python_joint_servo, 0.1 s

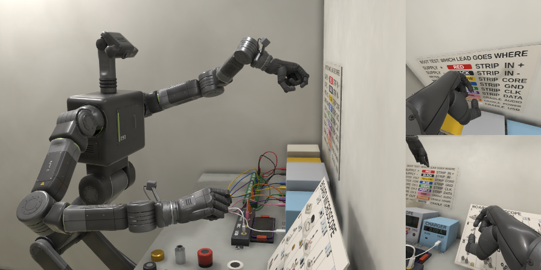R joints 15 53 -8 91 -49 26 131, 563 -333 938, 54 64 -54, 71 0 70, 10, tips 18 29 107, 18 64 108, 7 44 74, -10 40 66, -22 39 59. L joints 108 8 -72 54 42 -84 86, 715 70 1210, 44 -20 -88, -75 -62 -23, 10, tips 17 -30 106, 17 -65 108, 6 -44 74, -10 -40 66, -22 -39 59. Torso joints 263. Base. Camera 836 -1212 1339, -34 92 -21, 94 34 -5
right.servo_j([0.260, 0.919, -0.136, 1.588, -0.859, 0.456, 2.281])
right.gripper.move(0.010)
right.move_thumb(0.018, 0.029, 0.107)
right.move_index(0.018, 0.064, 0.108)
right.move_middle(0.007, 0.044, 0.074)
right.move_ring(-0.010, 0.040, 0.066)
right.move_little(-0.022, 0.039, 0.059)
left.servo_j([1.882, 0.141, -1.256, 0.950, 0.730, -1.465, 1.499])
left.gripper.move(0.010)
left.move_thumb(0.017, -0.030, 0.106)
left.move_index(0.017, -0.065, 0.108)
left.move_middle(0.006, -0.044, 0.074)
left.move_ring(-0.010, -0.040, 0.066)
left.move_little(-0.022, -0.039, 0.059)
torso.move(0.263)
base.move(0.000, 0.000, 0.000)

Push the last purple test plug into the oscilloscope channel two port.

right.move_index(0.017, 0.064, 0.108)
right.move_little(-0.021, 0.039, 0.059)
left.servo_j([1.945, 0.068, -1.241, 0.779, 0.758, -1.400, 1.304])
left.move_little(-0.021, -0.039, 0.058)
